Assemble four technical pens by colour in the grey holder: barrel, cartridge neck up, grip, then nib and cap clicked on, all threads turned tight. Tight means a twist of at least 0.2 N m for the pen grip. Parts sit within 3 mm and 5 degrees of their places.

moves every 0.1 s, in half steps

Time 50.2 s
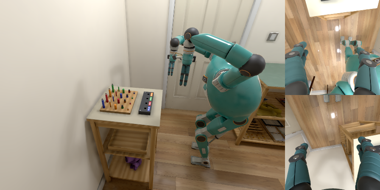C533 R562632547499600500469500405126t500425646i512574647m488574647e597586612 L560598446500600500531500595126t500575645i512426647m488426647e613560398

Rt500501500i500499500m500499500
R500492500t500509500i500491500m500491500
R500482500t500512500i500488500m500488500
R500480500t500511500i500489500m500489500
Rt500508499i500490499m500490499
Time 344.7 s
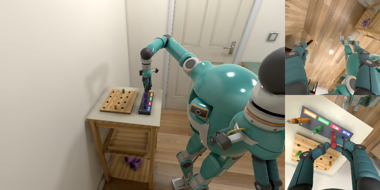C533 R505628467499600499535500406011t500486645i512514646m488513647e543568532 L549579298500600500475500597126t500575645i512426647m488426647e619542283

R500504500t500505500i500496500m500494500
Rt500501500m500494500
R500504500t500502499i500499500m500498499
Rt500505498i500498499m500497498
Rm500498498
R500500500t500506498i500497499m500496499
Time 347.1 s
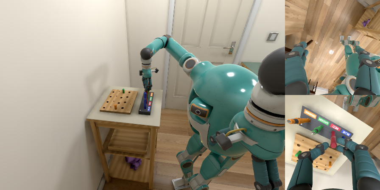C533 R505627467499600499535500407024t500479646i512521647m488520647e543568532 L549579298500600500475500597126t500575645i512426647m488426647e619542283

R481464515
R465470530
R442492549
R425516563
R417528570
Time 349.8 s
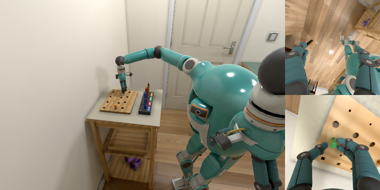C533 R458653506500600499535499407021t500481646i512520647m488519647e530587528 L549579298500600500475500597126t500575645i512426647m488426647e619543283

Rt500506500i500495500m500493500
Rt500506500i500495500m500493500
Rt500506500i500495500m500493499
Rt500506500i500495500m500493499
Rt500502499i500499499m500498499
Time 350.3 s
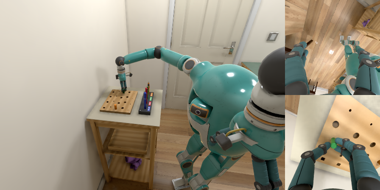C533 R458654506500600499535499406008t500488646i512514647m488511647e530587528 L549579298500600500475500597126t500575645i512426647m488426647e619542283

Rt500503498i500498499m500498499
hold
R500498500
R500492500
R500484500
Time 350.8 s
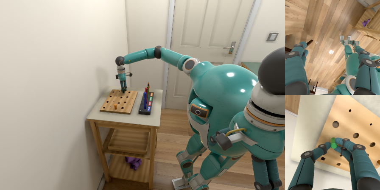C533 R458653506500600499535499406008t500488646i512514647m488511647e530587528 L549579298500600500475500597126t500575645i512426647m488426647e619542283

R502474500
R504464498
R514446491
R529432483
R547430474
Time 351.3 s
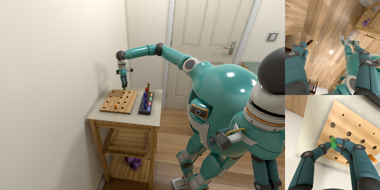C533 R462641504500600499535499406008t500488646i512514647m488511647e533581530 L549579298500600500475500597126t500575645i512426647m488426647e619542283

R566436465
R576442461
R580448460
R580452458
R582452456
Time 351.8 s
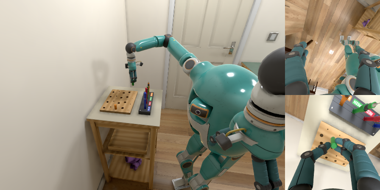C533 R482626494499600500535500407008t500488646i512514647m488511647e546566533 L549579298500600500475500597126t500575645i512426647m488426647e619542283

R580450458
R580450458
R576458459
R570470463
R547494474
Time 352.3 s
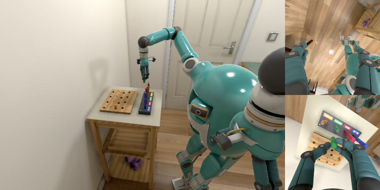C533 R503615483499600500535500406008t500488646i512514647m488511647e559554532 L549579298500600500475500597126t500575645i512426647m488426647e619542283

R525514487e510498502
R508518496
hold
hold
hold
hold
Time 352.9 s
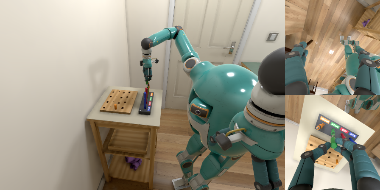C533 R506617481500600499535499406008t500488646i512514647m488511647e561553532 L549579298500600500475500597126t500575645i512426647m488426647e619542283

hold
R500502500
hold
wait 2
R504508500
R506516500
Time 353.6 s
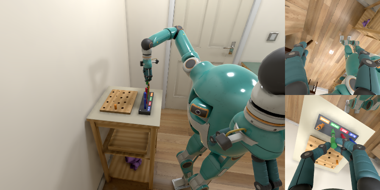C533 R506619481500600499535499406008t500488646i512514647m488511647e561553532 L549579298500600500475500597126t500575645i512426647m488426647e619542283

R506522500
R504524500
R502524500
R502524500
R500526500
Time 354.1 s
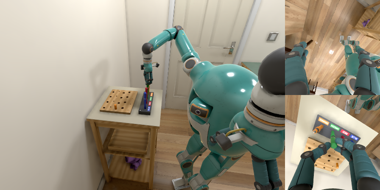C533 R507625481500600499535499406008t500488646i512514647m488511647e561553532 L549579298500600500475500597126t500575645i512426647m488426647e619542283

R500524502
R500516502
hold
R500502500
hold
hold
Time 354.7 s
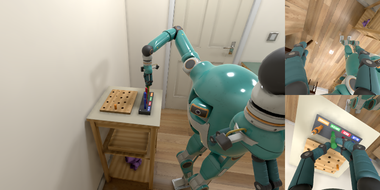C533 R507628482500600499535499406008t500488645i512514647m488511647e560554532 L549579298500600500475500597126t500575645i512426647m488426647e619542283

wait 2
R500502500t500501500m500499500
R500504500t500499500i500499500m500499500
Rt500498500i500502500m500502500
Rt500497500i500503500m500503500
Rt500496500i500505500m500505500
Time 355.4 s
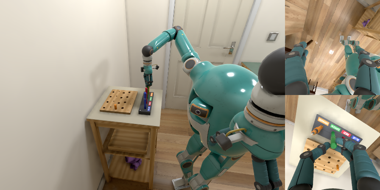C533 R507628482500600499535499406012t500485646i512516647m488513647e560554532 L549579298500600500475500597126t500575645i512426647m488426647e619542283

R500498500t500496500m500505500
R500486500i500501500
R498474500i500499500
R494470496
R488474491500500502500
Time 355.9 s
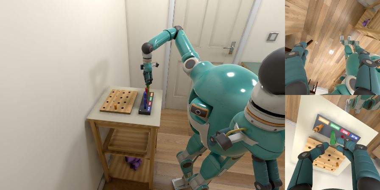C533 R506623481500600499535499406018t500482646i512518647m488517647e560553532 L549579298500600500475500597126t500575645i512426647m488426647e619542283

R490486494i500499500
hold
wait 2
Rt500506500i500495500m500494500
hold
Rt500506500i500494500m500494500
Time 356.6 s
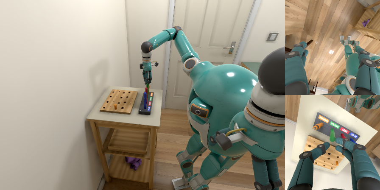C533 R505622481499600499536500407011t500486646i512514647m488513647e559554532 L549579298500600500475500597126t500575645i512426647m488426647e619542283

Rt500506500i500494500m500493500
Rt500506500i500494500m500493500
Rt500506500i500494500m500494500
R500502500t500502499i500498499m500497499
Rt500507497i500494498m500493497
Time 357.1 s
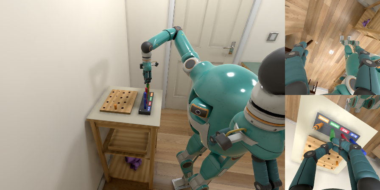C533 R505622481499600499535500407000t500493646i512507647m488505647e559554532 L549579298500600500475500597126t500575645i512426647m488426647e619542283

R500502500t500513493i500489495m500488494
R500504500t500520489i500484493m500484492
R500506500t500513493i500490495m500489495
R500508500t500506498i500496499m500495498
R502512500t500500501i500501500m500499500
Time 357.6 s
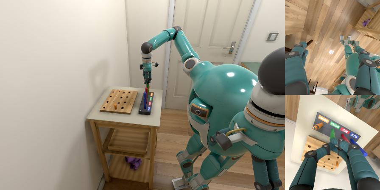C533 R505624481499600499535500407000t500497644i512503645m488502646e559554532 L549579298500600500475500597126t500575645i512426647m488426647e619542283

R502516500t500499500m500499500
R502524500t500505497i500497498m500494497
R500530500t500514492i500489495m500487493
R502534500t500517491i500486494m500484492
R502536500
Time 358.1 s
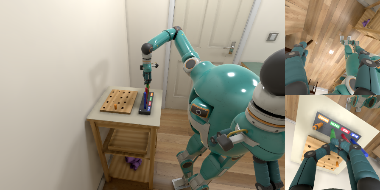C533 R505625480498600500535500406000t500499642i512502643m488502645e559554532 L550579298500600500475500597126t500575645i512426647m488426647e619542283

hold
R502534502i500488496
hold
hold
R504516502t500513493i500489496m500487493
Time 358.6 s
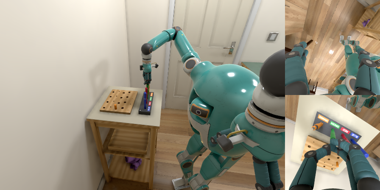C533 R505625480498600500535500406000t500500641i512502643m488501645e558555532 L550579298500600500475500597126t500575645i512426647m488426647e619542283

R502500502t500506497i500495499m500494496
R500492502t500492502i500507502m500507500
R502488500t500483503i500515503m500516501
R506490504t500483503i500515502m500515501
R510498508
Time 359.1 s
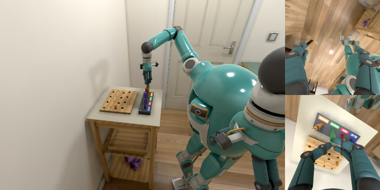C533 R506623481499600499535500406009t500486644i512513646m488513646e560553532 L549579298500600500475500597126t500575645i512426647m488426647e619542283

R508506506
R502510502i500502500
R500514500
R500516500
R500516500
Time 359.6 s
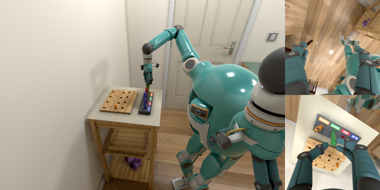C533 R507625482499600499536500407020t500481645i512518646m488517646e561552532 L549579298500600500475500597126t500575645i512426647m488426647e619542283

R500516500
hold
hold
hold
R500502500t500505500i500495500m500496500
R500504500
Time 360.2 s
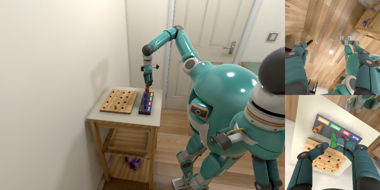C533 R507627482499600499535500406018t500482645i512517646m488517646e561553532 L549579298500600500475500597126t500575645i512426647m488426647e619542283

R500506500t500505500m500496500
Rt500505500i500495500m500496500
Rt500505500i500495500m500496500
R500502500t500499500i500499500m500496500
Rt500502499i500498499m500499500
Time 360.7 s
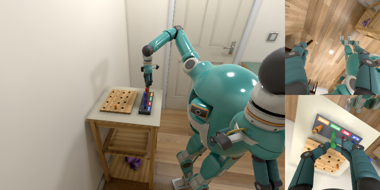C533 R507628482499600499535500407009t500486646i512513647m488512647e561553532 L549579298500600500475500597126t500575645i512426647m488426647e619542283

Rt500505497i500497498m500498498
R500500502m500499499
R500496500t500506498i500497499m500498499
R500490500t500505499
R500488500i500496499m500497499
